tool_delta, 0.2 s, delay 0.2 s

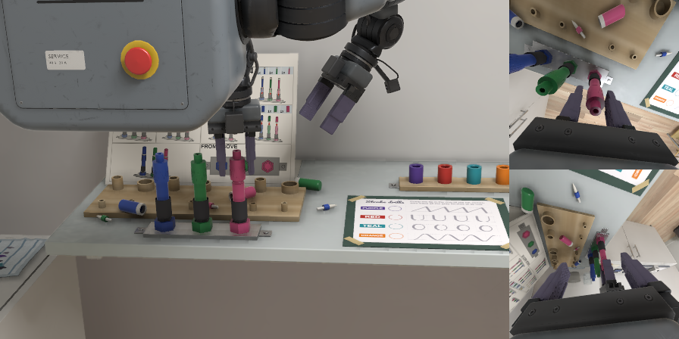R 105 422 1488, -58 79 -19, 32 0 -95, 94. L -52 487 1410, 0 100 0, 100 0 5, 41. Base. Camera 621, -1 33 94, 100 4 0

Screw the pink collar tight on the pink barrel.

R500500500 L500500500500500407500 B500500500
